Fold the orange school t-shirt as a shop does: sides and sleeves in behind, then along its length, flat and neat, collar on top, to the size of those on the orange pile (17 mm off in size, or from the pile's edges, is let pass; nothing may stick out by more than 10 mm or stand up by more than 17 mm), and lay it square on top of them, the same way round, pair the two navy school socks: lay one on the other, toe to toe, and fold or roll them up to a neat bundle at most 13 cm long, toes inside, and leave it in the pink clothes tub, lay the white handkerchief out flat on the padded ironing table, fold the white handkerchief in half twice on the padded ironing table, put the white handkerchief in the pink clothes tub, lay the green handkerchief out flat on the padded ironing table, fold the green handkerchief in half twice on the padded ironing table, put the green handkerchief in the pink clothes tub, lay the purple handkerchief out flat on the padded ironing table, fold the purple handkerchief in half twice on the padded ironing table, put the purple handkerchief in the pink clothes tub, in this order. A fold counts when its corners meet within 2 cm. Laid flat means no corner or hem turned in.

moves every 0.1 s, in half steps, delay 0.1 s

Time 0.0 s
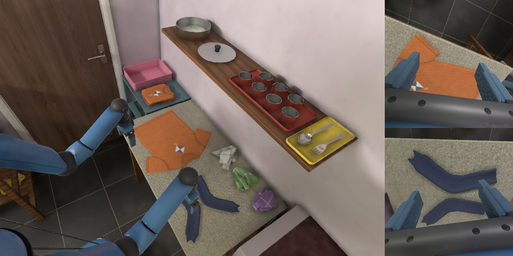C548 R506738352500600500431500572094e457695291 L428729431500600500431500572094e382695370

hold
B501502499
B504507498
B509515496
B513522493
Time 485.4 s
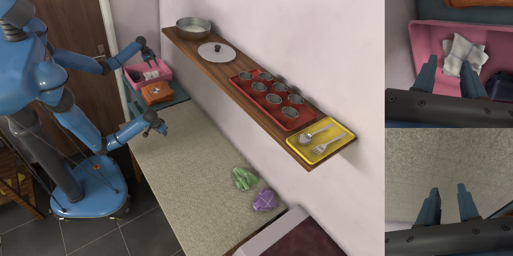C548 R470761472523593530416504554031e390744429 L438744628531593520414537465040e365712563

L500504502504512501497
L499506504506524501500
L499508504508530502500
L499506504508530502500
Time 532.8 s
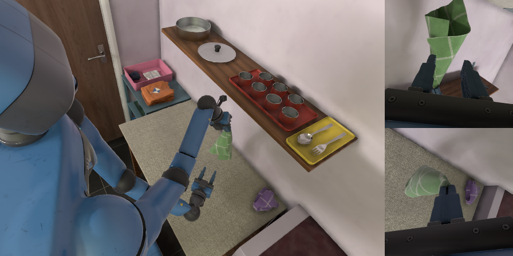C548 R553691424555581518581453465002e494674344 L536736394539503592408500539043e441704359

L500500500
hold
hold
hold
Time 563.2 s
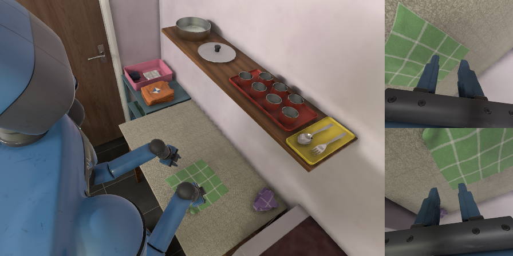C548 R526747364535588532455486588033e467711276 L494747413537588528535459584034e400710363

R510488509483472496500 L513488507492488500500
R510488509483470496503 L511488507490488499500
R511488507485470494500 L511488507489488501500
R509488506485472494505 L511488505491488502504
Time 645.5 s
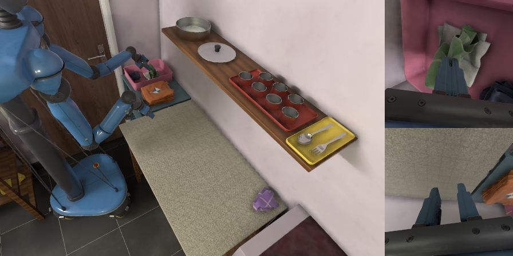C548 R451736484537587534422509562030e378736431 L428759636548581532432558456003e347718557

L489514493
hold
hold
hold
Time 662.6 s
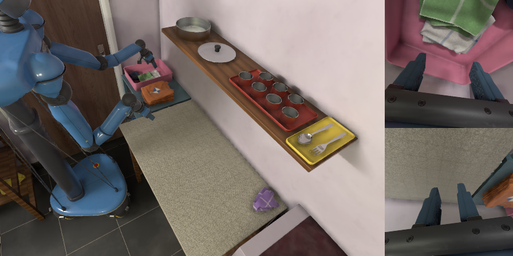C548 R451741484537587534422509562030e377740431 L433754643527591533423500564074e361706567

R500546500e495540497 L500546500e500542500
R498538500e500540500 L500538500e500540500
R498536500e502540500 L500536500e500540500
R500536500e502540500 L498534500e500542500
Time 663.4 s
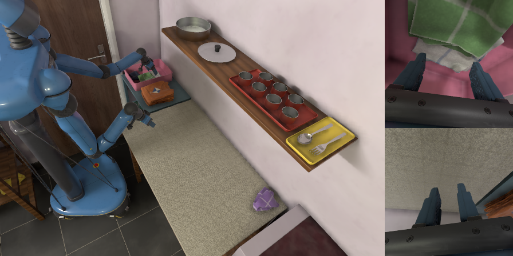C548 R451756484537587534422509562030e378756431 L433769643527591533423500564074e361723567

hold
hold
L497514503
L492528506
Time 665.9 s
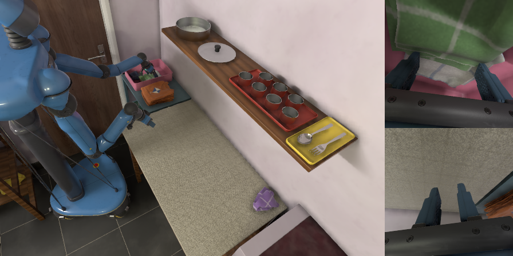C548 R451756484537587534422509562030e378756431 L432779643527591532423500564094e361722567

L500458500
L500440500
L502426500500498498488
L505446497494488492500
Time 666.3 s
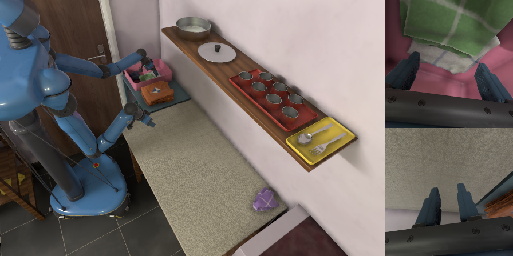C548 R451756484537587534422509562030e378756431 L433768643527591532423500564094e361722567

L506476493488478489476
L506492493487472486500
L508494492487472486484
L508494492487472486500
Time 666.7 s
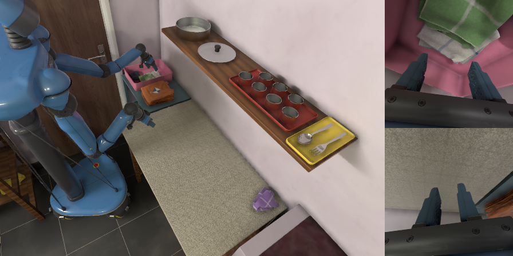C548 R451756484537587534422509562030e378756431 L434761642529591530415510551070e361721568

L508492492487472484488
L508492492485472484500
L506492493485474486488
L508492494487474486500
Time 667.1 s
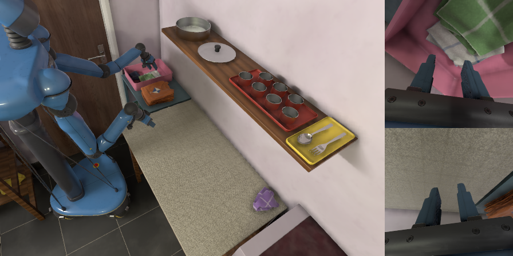C548 R451756484537587534422509562030e378756431 L436759640533590528408525530045e361721568

L508492494487472484487
L508492492487472484500
L506492493489474487500
L505494495492486492500
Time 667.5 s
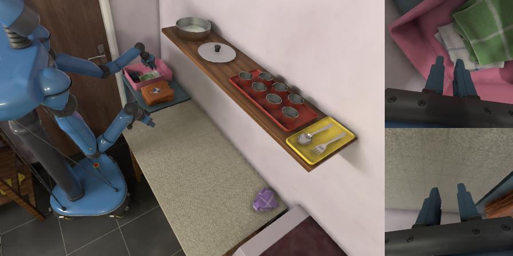C548 R451756484536587534422509562030e378756431 L437758639538589526407537507019e361722567

L502498499497496497500
hold
hold
L507502496495488495496
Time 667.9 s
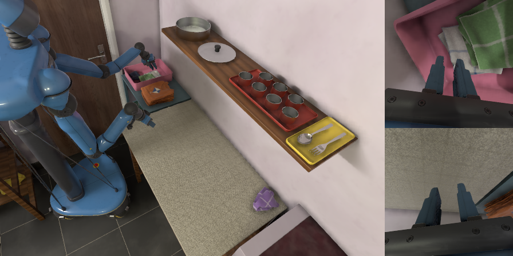C548 R451756484537587534422509562030e378756431 L438757638539588526409541499019e360722567

L515504491490474489490
L518504492489472487500
L518504492489472487488
L518506492489470487500
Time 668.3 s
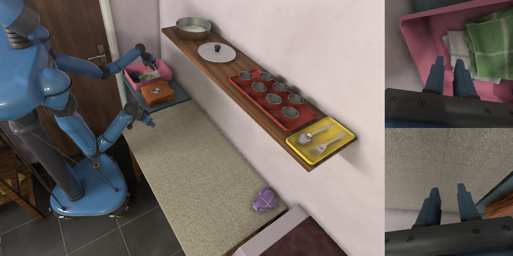C548 R451756484537587534422509562030e378756431 L441758637541587526413546483015e361723566

L518506492489470487495
L518506492489472487500
L517504492489474487500
L510502494494484492500
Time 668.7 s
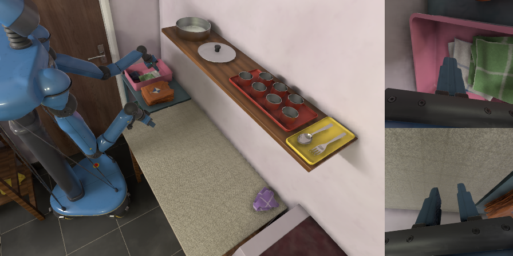C548 R451756484537587534422509562030e378756431 L445759635544585528424552460000e362723565

hold
hold
L498498500500500500500
hold
L501502502
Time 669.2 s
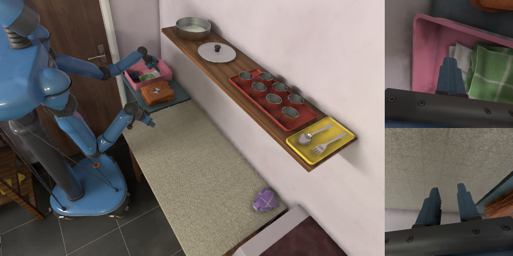C548 R451756484537587534422509562030e378756431 L446760635544585529429553453000e362723564

L510520511503500497500
L517536521506500491500
L521544524507500489500
R500500500 L523544524507500489500
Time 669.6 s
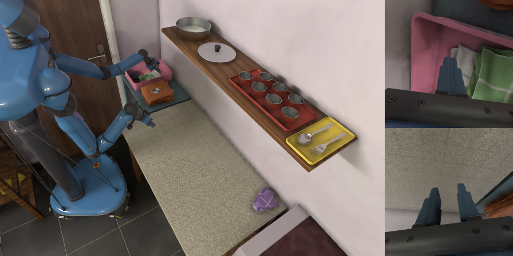C548 R451756484537587534422509562030e378756431 L449765638548582531432557455000e363723565

L522544526507500489500
L521542524507500489500
L513534514
L505528505
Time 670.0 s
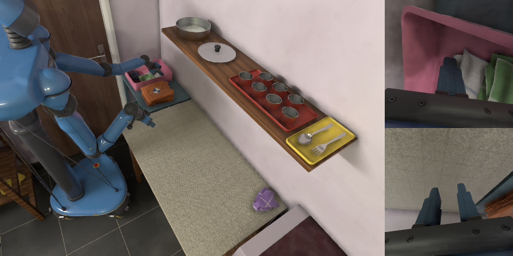C548 R451756484537587534422509562030e378756431 L454775643553577535436564457000e365718567

L503524503
L502522500
L499512496
L496506491
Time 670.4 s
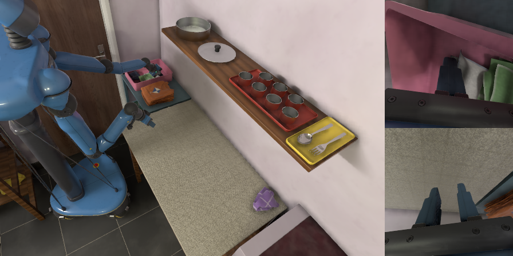C548 R451756484537587534422509562030e378756431 L454780643554577535436564458000e367713570

L497504489
L497504489
L497504489
L497500489
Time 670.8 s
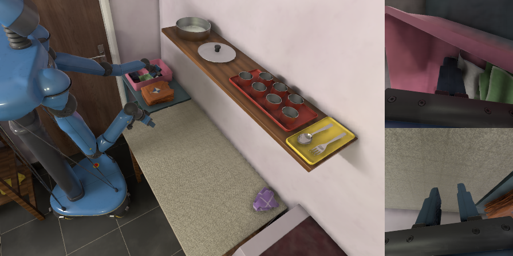C548 R451756484537587534422509562030e378756431 L454780641554576535436564458000e366717567

L496482491497500503500
L491462494496500507500
L480468491494500509500
L464490480493500511500
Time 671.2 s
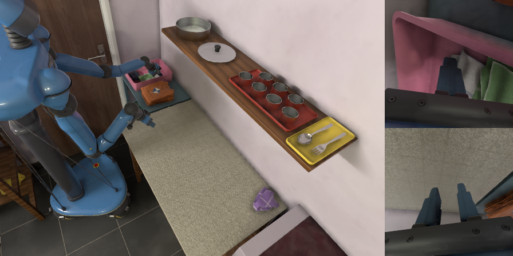C548 R451756484536587534422509562030e378756431 L452775639551579534434561456000e364720566

L456498477493500513500
L460500480493500511500
L476510488
L491520496498500501500
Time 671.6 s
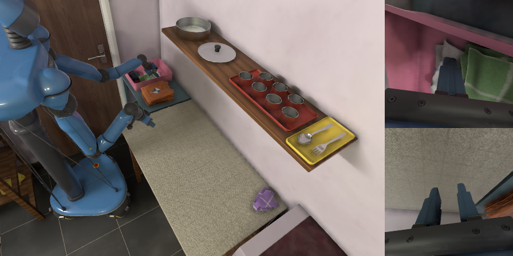C548 R451756484537587534422509562030e378756431 L444775635545584530430554454000e360727563

L497526497
L499524498
L501514496
L503504495
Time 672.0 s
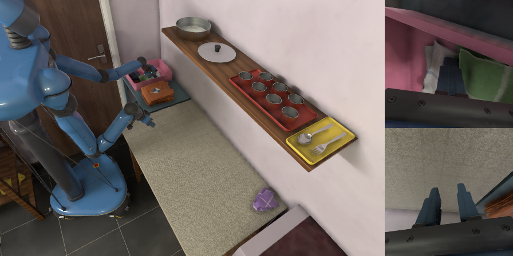C548 R451756484537587534422509562030e378756431 L443780634545585529430553453000e359728562

L504504491
L504502491
L504502491
L504498493
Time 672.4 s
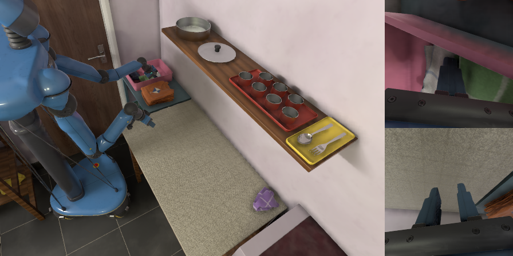C548 R451756484537587534422509562030e378756431 L444780633545585529430553453000e359728561

L503478495
L504454499
L505438505
L506434510
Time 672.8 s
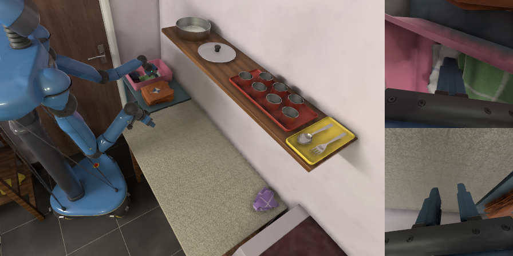C548 R451756484536587534422509562030e378756431 L445773632545585529429553453000e360728561

L507436514
L505442512
L504464507
L501488502
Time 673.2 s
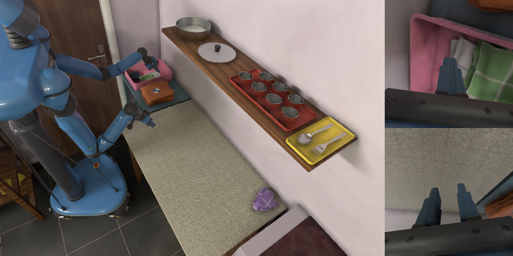C548 R451756484537587534422509562030e378756431 L446760634545585529429553453000e362724564

hold
hold
L485476500505510505510
L472454503508520510500
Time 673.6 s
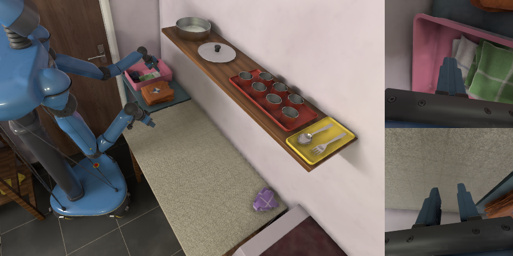C548 R451756484537587534422509562030e378756431 L446759634544585529428553454000e362723564

L468446504509524513500
L468446502509526513515
L468446502510524511500
L468446502510524511505
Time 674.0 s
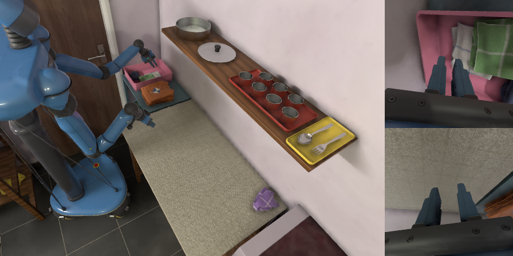C548 R451756484537587534422509562030e378756431 L439747635542587527417549472015e361723566

L468448502509524513500
L470452503507522512500
L481470501504514507500
hold
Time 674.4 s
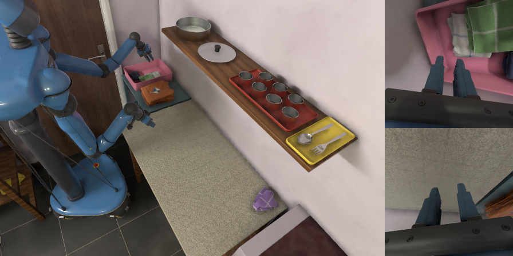C548 R451756484537587534422509562030e378756431 L432736636539588526410543490020e360721568

hold
L500500500
L500500500500502500505
L502508500505512503500
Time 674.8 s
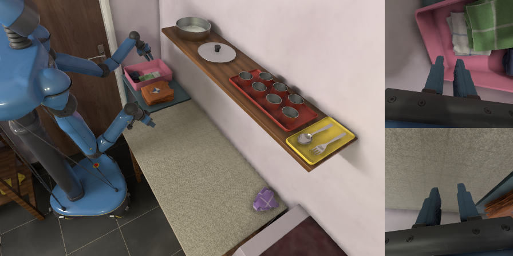C548 R451756484536587534422509562030e378756431 L432736636539588526410543491020e360721569

L505516503510524509510
L508522502514530512500
L508520502514530510505
L506522501512530509500
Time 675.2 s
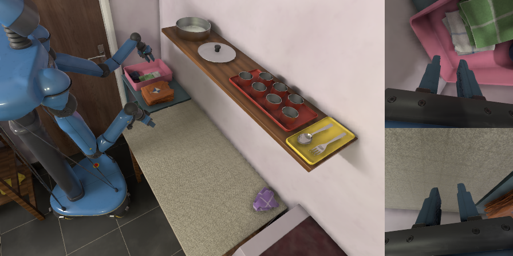C548 R451756484537587534422509562030e378756431 L433740636538589526408536512035e361721569

L505520503514530510506
L507520504514530510500
L508520502512530509505
L508520502514530510500
